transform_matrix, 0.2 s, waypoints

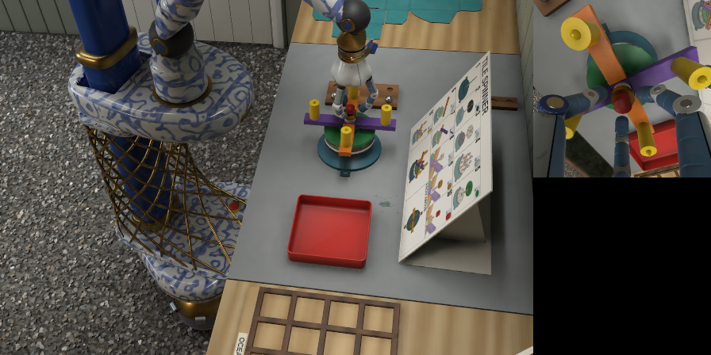R 528 28 141, -1 0 -100, 77 -64 0, 40, tips 0 -29 147, 24 14 146, -24 14 146. Base. Camera 984 -1105 1228, -36 58 -73, 88 46 -7
matrix: 0.638 0.770 -0.005 0.528 0.770 -0.638 -0.004 0.028 -0.006 -0.002 -1.000 0.141; gripper: 0.040; thumb: 0.000 -0.029 0.147; index: 0.024 0.014 0.146; middle: -0.024 0.014 0.146
base: 0.000 0.000 0.000

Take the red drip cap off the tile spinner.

matrix: 0.639 0.769 -0.005 0.528 0.769 -0.639 -0.004 0.028 -0.007 -0.001 -1.000 0.141; gripper: 0.041; index: 0.025 0.014 0.147; middle: -0.025 0.014 0.147
base: 0.000 0.000 0.001
